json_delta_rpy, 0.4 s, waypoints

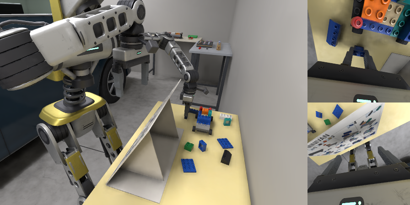R 340 -36 321, 0 0 -100, 0 -100 0, 110. L 365 391 35, 0 0 -100, 26 -97 0, 31. Base. Camera 676 -440 532, -48 75 -45, 84 55 3

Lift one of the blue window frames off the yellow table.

{"right": {"position": {"x": 0.4, "y": 0.7, "z": 0.3}}, "left": {"position": {"x": -0.1, "y": 0.0, "z": -0.2}, "rotation": {"roll": 0.0, "pitch": -0.1, "yaw": 0.2}, "grip": 0.42}, "base": {"forward": 0.1, "left": -0.1, "turn_left": 0.0}}
